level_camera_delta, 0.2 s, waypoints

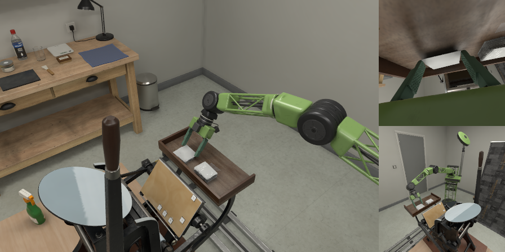R 1 938 1005, -46 82 -36, 62 0 -79, 84. Base. Camera 2006, 0 62 78, 100 0 0

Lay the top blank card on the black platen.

R500487500500500500498
